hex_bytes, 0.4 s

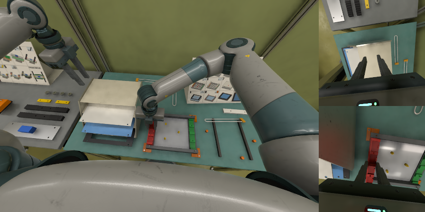R -43 575 225, -1 100 -8, 100 0 -10, 30. L -372 370 391, 0 100 0, 10 0 100, 40. Base. Head 6 57. Camera 637, 0 84 54, 100 0 0

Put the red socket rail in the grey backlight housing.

82480F8728048537FED3D800800800800800800B0A800800800800800
